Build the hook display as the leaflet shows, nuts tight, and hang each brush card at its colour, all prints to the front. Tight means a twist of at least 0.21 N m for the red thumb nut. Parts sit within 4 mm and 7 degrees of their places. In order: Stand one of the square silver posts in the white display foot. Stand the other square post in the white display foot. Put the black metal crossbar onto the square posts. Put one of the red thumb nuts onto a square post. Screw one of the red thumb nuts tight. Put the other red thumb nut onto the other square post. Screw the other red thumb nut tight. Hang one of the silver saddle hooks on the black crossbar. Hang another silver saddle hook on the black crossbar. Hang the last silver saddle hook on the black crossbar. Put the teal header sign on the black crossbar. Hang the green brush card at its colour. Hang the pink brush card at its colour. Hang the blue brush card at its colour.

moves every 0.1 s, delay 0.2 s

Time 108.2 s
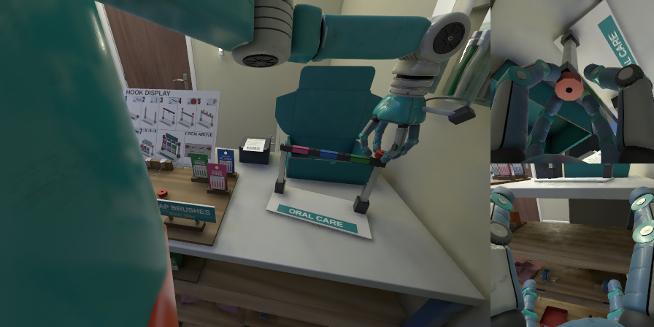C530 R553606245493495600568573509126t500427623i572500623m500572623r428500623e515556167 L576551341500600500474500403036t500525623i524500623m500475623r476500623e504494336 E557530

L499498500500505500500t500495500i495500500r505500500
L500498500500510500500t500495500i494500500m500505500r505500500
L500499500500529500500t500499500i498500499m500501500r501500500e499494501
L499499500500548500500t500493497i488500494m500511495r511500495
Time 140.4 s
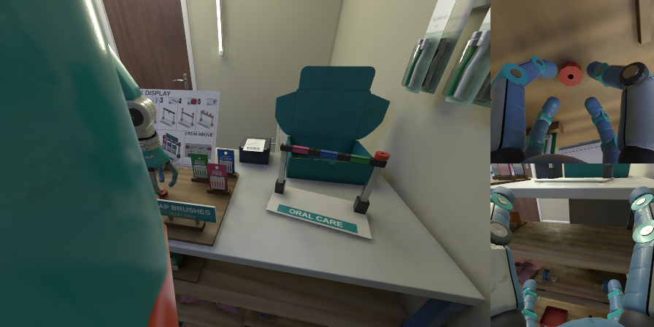C530 R554606245493495600568573509126t500427623i572500623m500572623r428500623e515556167 L435587356500600499403500476043t500528623i529500623m500472623r471500623e411467346 E557530

L500507500
hold
L500500500
hold
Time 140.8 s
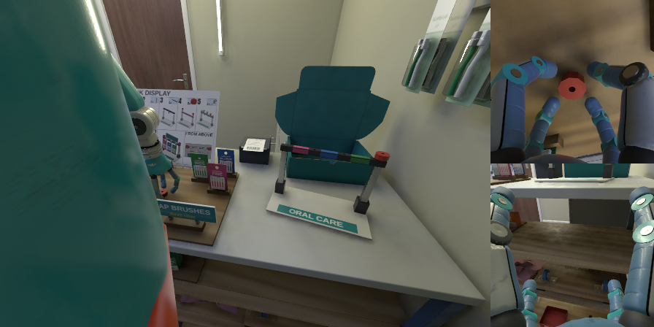C530 R554606245493495600568573509126t500427623i572500623m500572623r428500623e515556167 L435591356500600499403500476043t500528623i529500623m500472623r471500623e411470346 E557530

hold
Lt500492500i492500500m500508500r508500500
Lt500489500i489500500m500512500r512500500
Lt500490500i489500500
Lt500493498i489500496m500511496r511500496
Lt500484491i477500487m500524486r523500487
